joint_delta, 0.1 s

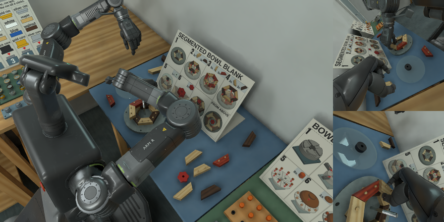R joints 111 -1 -96 103 63 -85 72, 431 114 64, 11 -26 -96, 87 49 -3, 11, tips 15 28 124, 15 63 125, 6 45 63, -10 43 56, -22 42 51. L joints 105 61 -77 76 125 -98 -66, 486 344 164, 0 0 -100, 1 100 0, 22, tips 15 -21 124, 15 -72 125, 6 -44 74, -10 -40 66, -21 -39 60. Torso joints 206. Base. Camera 59 -530 931, 36 50 -79, 80 -59 -1

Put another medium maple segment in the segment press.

R497503500503499504499489t501516496i502484495m500500500r500500500l501500500 L500500500500500500500499t500500500i500500500m500500500r500500499l500500500 B500500500
